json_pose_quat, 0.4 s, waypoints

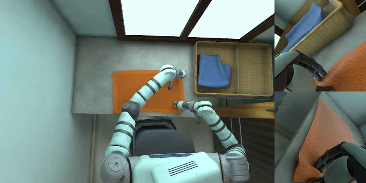R 317 -126 755, 0 0 -100, 38 93 0, 20, tips 12 22 105, 18 55 106, 4 56 105. L 502 -136 755, 0 0 -100, -23 97 0, 21, tips 13 -22 105, 18 -56 105, 4 -55 105. Base. Camera 280 139 1989, 11 -1 -99, -5 -100 0
{"right": {"position": [0.317, -0.126, 0.755], "rotation": [0.000, 0.193, 0.981, 0.001], "gripper": 0.020, "thumb": [0.012, 0.022, 0.105], "index": [0.018, 0.055, 0.106], "middle": [0.004, 0.056, 0.105]}, "left": {"position": [0.502, -0.136, 0.755], "rotation": [0.001, 0.117, -0.993, 0.002], "gripper": 0.021, "thumb": [0.013, -0.022, 0.105], "index": [0.018, -0.056, 0.105], "middle": [0.004, -0.055, 0.105]}, "base": [0.000, 0.000, 0.000]}

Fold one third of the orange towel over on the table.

{"right": {"position": [0.319, -0.123, 0.753], "rotation": [0.000, 0.193, 0.981, 0.005], "gripper": 0.003, "thumb": [0.012, 0.032, 0.105], "index": [0.018, 0.045, 0.105], "middle": [0.004, 0.048, 0.105]}, "left": {"position": [0.502, -0.132, 0.753], "rotation": [0.002, 0.117, -0.993, 0.001], "gripper": 0.008, "thumb": [0.013, -0.028, 0.104], "index": [0.018, -0.048, 0.105], "middle": [0.004, -0.048, 0.105]}}
